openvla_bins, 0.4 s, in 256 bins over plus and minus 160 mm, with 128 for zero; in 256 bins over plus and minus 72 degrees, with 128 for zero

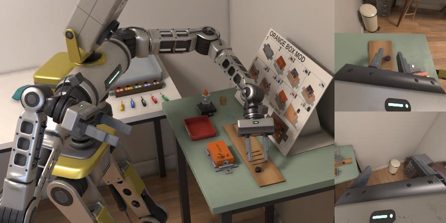R -106 52 1163, 91 40 -7, -15 17 -97, 110. L 284 144 1613, 4 96 -27, -100 6 6, 38. Base. Camera 1910, -9 -84 -54

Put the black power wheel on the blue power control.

128 128 128 128 128 128 255 130 146 139 128 127 128 60 128 128 128
